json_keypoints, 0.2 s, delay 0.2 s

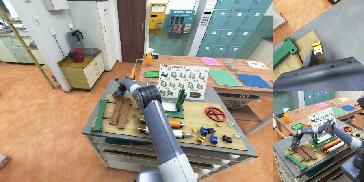R 660 432 30, 18 54 -82, 95 -31 0, 34. Base. Camera 25 166 662, 75 10 -66, 14 -99 0
{"arm": {"points": [638.6, 367.5, 128.9, 634.4, 440.8, 30.2, 686.0, 423.9, 30.3]}, "base": [0.0, 0.0, 0.000]}

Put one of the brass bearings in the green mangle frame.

{"arm": {"points": [638.8, 367.3, 133.5, 643.8, 437.5, 34.8, 676.9, 426.7, 34.9]}, "base": [0.0, -0.1, 0.000]}
